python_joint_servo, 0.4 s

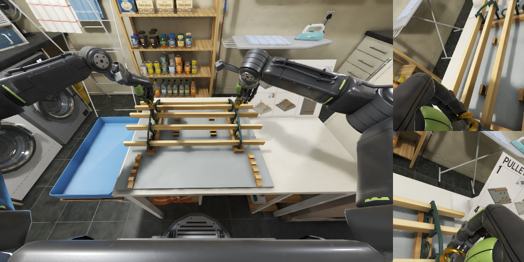R joints 95 38 -88 96 57 -89 83, 579 -187 188, 1 1 -100, 90 -43 1, 0, tips 16 39 123, 22 51 125, 3 54 125, -12 49 122, -27 50 109. L joints 100 50 -96 86 104 -55 -13, 571 209 188, -1 -1 -100, -70 72 0, 0, tips 16 -42 123, 21 -53 125, 4 -54 124, -12 -49 122, -28 -50 110. Torso joints 401. Base. Head 0 50. Camera 103 0 545, 64 0 -77, 0 -100 0
right.servo_j([1.651, 0.659, -1.536, 1.678, 0.995, -1.552, 1.451])
right.gripper.move(0.000)
right.move_thumb(0.016, 0.039, 0.123)
right.move_index(0.022, 0.051, 0.125)
right.move_middle(0.003, 0.054, 0.125)
right.move_ring(-0.012, 0.049, 0.122)
right.move_little(-0.027, 0.050, 0.109)
left.servo_j([1.744, 0.871, -1.681, 1.496, 1.818, -0.969, -0.220])
left.gripper.move(0.000)
left.move_thumb(0.016, -0.042, 0.123)
left.move_index(0.021, -0.053, 0.125)
left.move_middle(0.004, -0.054, 0.124)
left.move_ring(-0.012, -0.049, 0.122)
left.move_little(-0.028, -0.050, 0.110)
torso.move(0.401)
base.move(0.000, 0.000, 0.000)
head.move(-0.001, 0.870)

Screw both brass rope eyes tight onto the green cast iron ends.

right.servo_j([1.718, 0.391, -1.652, 1.340, 1.147, -1.916, 2.073])
right.move_thumb(0.018, 0.060, 0.114)
right.move_index(0.020, 0.039, 0.118)
right.move_middle(0.004, 0.045, 0.121)
right.move_ring(-0.012, 0.050, 0.122)
right.move_little(-0.027, 0.051, 0.109)
left.servo_j([1.566, 0.640, -1.367, 0.991, 2.067, -1.523, -1.210])
left.move_thumb(0.016, -0.063, 0.114)
left.move_index(0.020, -0.038, 0.119)
left.move_middle(0.004, -0.047, 0.120)
torso.move(0.402)
